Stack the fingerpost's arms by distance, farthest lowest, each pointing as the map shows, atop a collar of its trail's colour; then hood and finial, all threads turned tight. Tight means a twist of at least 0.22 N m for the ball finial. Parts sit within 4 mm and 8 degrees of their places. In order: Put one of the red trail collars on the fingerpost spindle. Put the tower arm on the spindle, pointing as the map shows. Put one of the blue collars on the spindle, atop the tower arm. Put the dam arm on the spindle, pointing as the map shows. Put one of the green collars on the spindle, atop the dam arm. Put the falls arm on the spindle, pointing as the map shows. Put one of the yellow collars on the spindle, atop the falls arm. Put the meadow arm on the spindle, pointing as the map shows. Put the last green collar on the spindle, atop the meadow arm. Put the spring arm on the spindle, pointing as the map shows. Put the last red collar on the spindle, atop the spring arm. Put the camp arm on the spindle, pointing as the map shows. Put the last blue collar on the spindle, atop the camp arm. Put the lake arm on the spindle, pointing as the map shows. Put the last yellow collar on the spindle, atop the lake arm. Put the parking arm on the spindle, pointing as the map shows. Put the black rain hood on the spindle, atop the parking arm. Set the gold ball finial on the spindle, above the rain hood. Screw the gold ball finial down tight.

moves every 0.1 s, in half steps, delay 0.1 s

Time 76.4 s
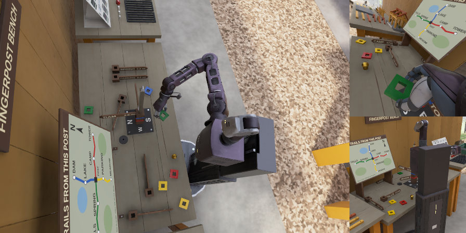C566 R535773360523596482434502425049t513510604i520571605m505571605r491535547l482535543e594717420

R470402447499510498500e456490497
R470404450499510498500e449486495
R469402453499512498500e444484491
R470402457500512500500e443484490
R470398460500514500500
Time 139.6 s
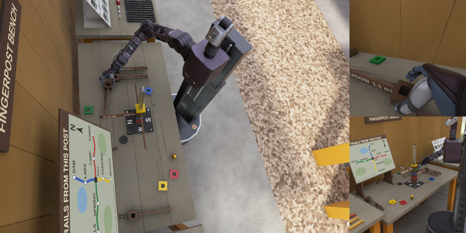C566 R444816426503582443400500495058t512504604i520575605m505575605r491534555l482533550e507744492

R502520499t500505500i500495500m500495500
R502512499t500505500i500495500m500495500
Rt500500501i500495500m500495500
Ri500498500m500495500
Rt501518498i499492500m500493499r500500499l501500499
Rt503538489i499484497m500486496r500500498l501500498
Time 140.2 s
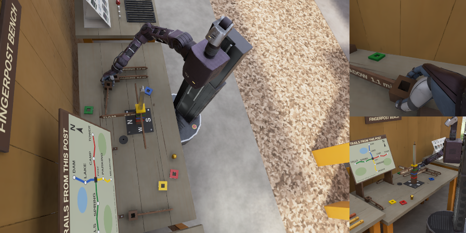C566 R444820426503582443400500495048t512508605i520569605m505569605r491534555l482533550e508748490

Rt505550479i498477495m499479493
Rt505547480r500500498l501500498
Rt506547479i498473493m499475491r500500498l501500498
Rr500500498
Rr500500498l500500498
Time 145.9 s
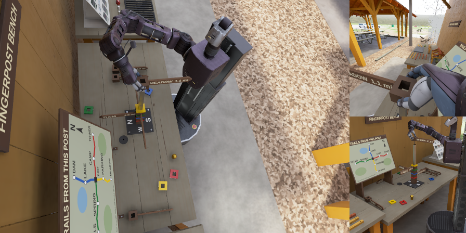C566 R501694364560579511519500402043t510512605i520568605m505568605r492536547l482535543e480687441

R506536501500498500500
R503538500t508547479
R503532500
R504522499
R504516499
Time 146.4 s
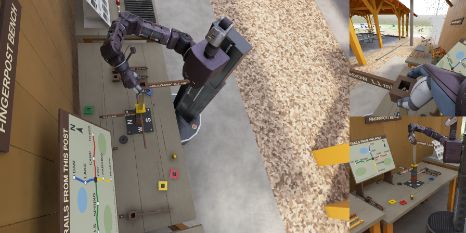C566 R502703364560579512520500402043t511512605i520568605m506568605r492536547l482535543e479691443

R503512500
R503516500
R503522500e499502506
R504538499t508547478i497473493
R504550499
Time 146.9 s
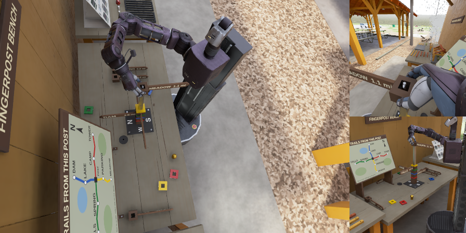C566 R502708364560579512520500402043t512512605i520568605m505568605r492536547l482535543e478693444

R503570500
R503584500
R503594500
R503600500e496542508
R503600500e498538507
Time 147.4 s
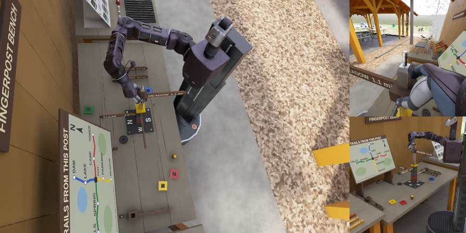C566 R502729364560579512520500402043t513512605i519568605m505568605r492536547l482535543e477702446

R504598499
R504590499
R503580500
R503566500
R504550499
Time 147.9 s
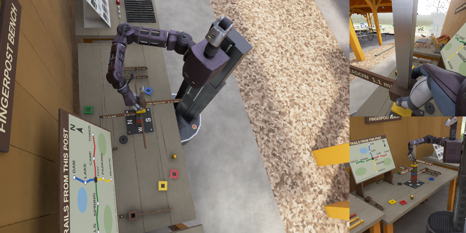C566 R502751364560579512520500402043t513512605i519568605m505568605r492536547l482535543e477713447

R503536500
R503526500t503538487i498479496m500481495
R504516499t501514498i499493499m500493499
R504508499t500499500i500501500m500501500e499496496
R503504500t501497500i501503500m500503500e499494496
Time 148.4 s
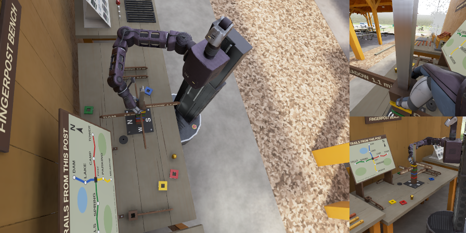C566 R502761364560579512520500402045t513511605i519568605m505568605r492536547l482535543e477718446

Rt501496499i500505500m500505500e500496503
R503498500t501485499i500514500m500515500r500500503l500499503
Rt500488499i500511500m500511500r500499503
Rt499494500i501504500m500504500r500498506l501498505
Rt499501500i501496499m500497499r500499504l500500503
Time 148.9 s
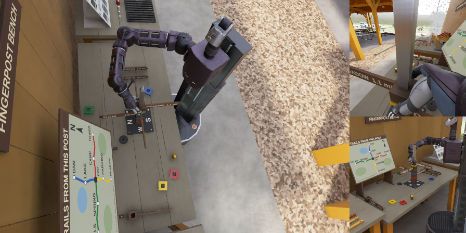C566 R502761364560579512520500402071t513498604i519582606m505582606r492535550l481534545e477717446

Rt499503501m500496500
R502498499i500499500m500499500r500500502l500499502
R494492499t500501500l501499502
R486484496i500501500r500500502l501499502
R478476495
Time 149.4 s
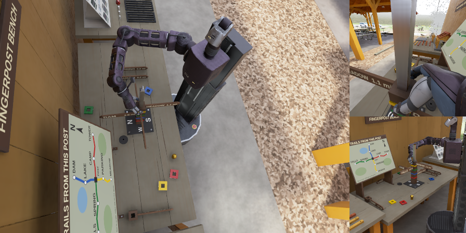C566 R501760364560579512520500402065t513500605i520578605m505578605r492534554l482533549e477717446

R472474494501502502500r500500501
R462474497501508504500
R453476502499516508500
R443480505499526511500
R435484509499532514500
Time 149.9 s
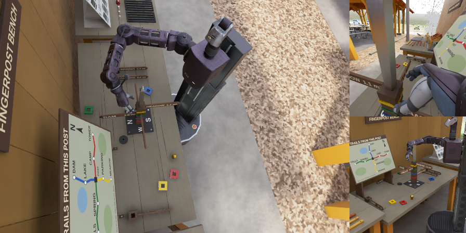C566 R491754363557582507513500401065t513500604i520578605m505578605r492534555l482533550e477714446

R435496512501534514500
R442508514503536516500
R446520516504538515500
R449524516506536513500e504488527
R449530516507538512500e504490520
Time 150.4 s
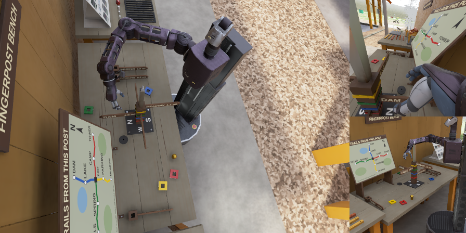C566 R474756366547588492480502402065t513500604i520578605m505578605r492534555l482533550e478711454

R451536516506538511500e502494519
R453540518508538509500e504496515
R450542518508538509500
R451544516508538509500
R450548518506538508500
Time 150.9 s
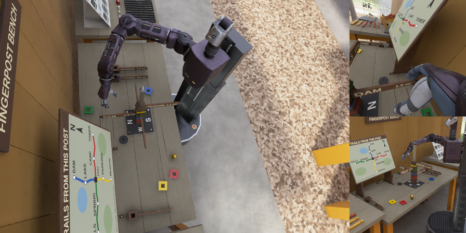C566 R460766370535592484449505414065t513500604i520578605m505578605r492534555l482533550e478709458

R449550516506538508500
R449554516507538505500
R447556514504540505500
R447558514504540505500
R446562516502540506500e496520473
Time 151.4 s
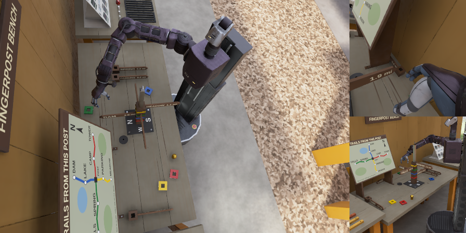C566 R446780374524594478423505437065t513500604i520578605m505578605r492534555l482533550e478712456

R446564516501540504500e496532470
R445564514501540504500e500540472
R445566514501540504500e502550468
R445566514499540506500e504552463
R446564513499538506500
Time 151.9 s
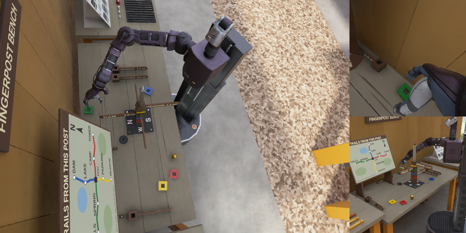C566 R431797378513595473406503467065t513500604i520578605m505578605r492534555l482533550e478720449

R454556509501534504500
R462546507500530503500
R472534507500522503500
R479524506500516503500
R488514504501510502500
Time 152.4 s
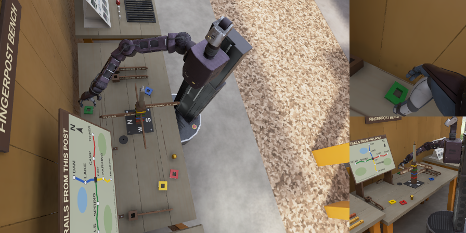C566 R420810380503596471400501491065t513500604i520578605m505578605r492534555l482533550e480732439

R494508499501506502500
hold
hold
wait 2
R501498502
R501504502
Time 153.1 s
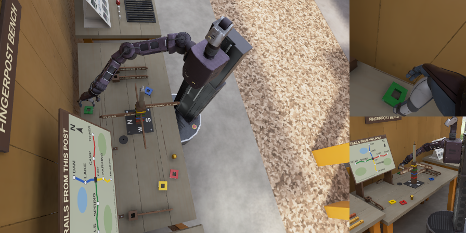C566 R418812380502596471400500495065t513500604i520578605m505578605r492534555l482533550e481734436

R503516500
R503528500
R503536500
R502536499t500506500i500494500m500495500
R503532500
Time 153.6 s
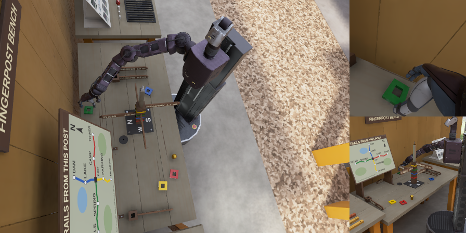C566 R418817380502596471400500495065t513500604i520578605m505578605r492534555l482533550e483738433

R501522502t500506500i500494500m500495500
R503514500t500505500i500494500m500495500
R502506499t500505500i500494500m500495500
R503502500t500501500i500499500m500495500
R503502500m500495500
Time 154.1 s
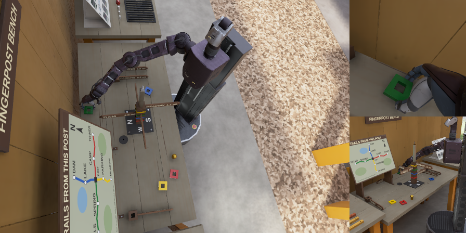C566 R418822380501596471400500495052t513507604i520570605m505572605r492534555l482533550e486743428

Rt500509500i499496500m500497499r500500499
Rt501518499i499491500m500493499r500500497l500500498
Rt501526496i499488499m500490498
Ri499488499m500489498l501500498
Ri499487499r500500498l501500498
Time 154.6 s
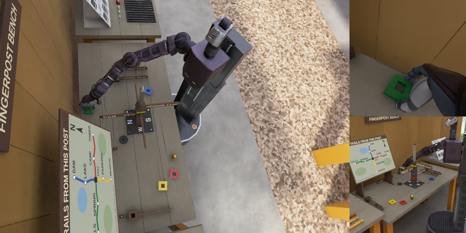C566 R418823380501596471400500495049t513508605i520570605m505570605r492534553l482533549e486744428

Rm499488498r500500498
R503498500r500500498l500500498
R503490500
R503478500r500500498l500500498
R504462499500498500500e480462526
R507452499498496501500e478454533
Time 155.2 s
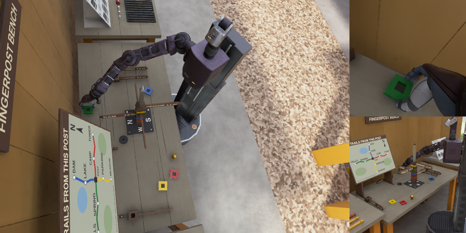C566 R418820380502596471400500495049t513509604i520570605m505570605r492534550l482533545e485742429

R516440497500488500500r500501498l500501499
R525428493500480500500
R534410488502472499500
R541400487502466499500
R547390485502460499500
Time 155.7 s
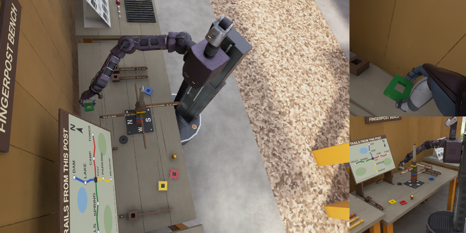C566 R423802378506596472402500480049t513509604i520570605m505570605r492535548l482534544e479728441

R549388484502460499500m500489498r499501499l500501499e494422546
R547388482502458499500
R549390481502458499500
R550392482502458499500
R550390482502460499500
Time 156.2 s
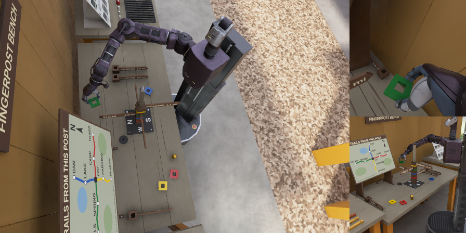C566 R435775375515596477415501447049t513509604i520570605m505570605r491535547l482535543e477710452

R552388481500460500500
R553390480500458500500e506462513
R553392480502458499500e506462508
R555392479502460499500e504464499
R558394479500460500500e503468495
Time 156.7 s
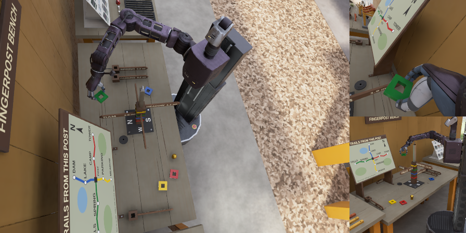C566 R448747371522596485439501421049t512509604i520570605m505570605r491535547l482535543e479700457

R558396479500460500500e504468489
R560396479499460498500e503466482
R562396478499460498500
R563398480500462500500
R567402481500462500500
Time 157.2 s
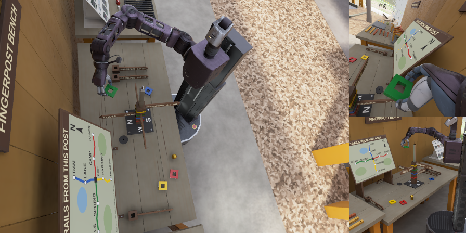C566 R463721366526596493470501405049t512509604i520570605m505570605r491535547l482535543e480691454

R573404482499460498500
R576412482500460497500
R584424486500460497500e513456469
R589438489499462498500e516454479
R590460497497470497500e512470493
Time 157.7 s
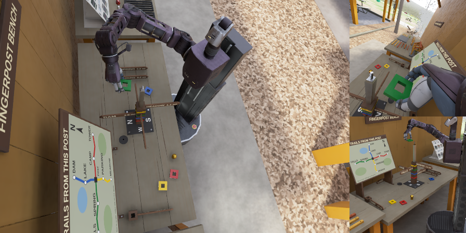C566 R482699362528596502505501400049t512509604i520570605m505570605r491535547l482535543e482682445

R584480502499478496500e506486501
R563498505500488497500
R545506505500494500500
R528508503
R520504502
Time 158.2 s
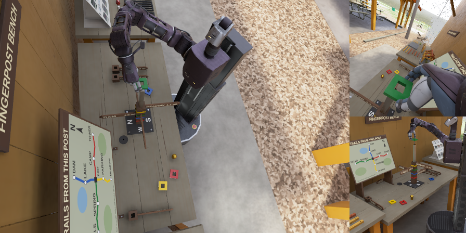C566 R498696363528596506519500402049t512509604i520570605m505570605r491535547l482535543e484677445

R510502500
hold
hold
R503500500
R503502500
R503512500500502497500
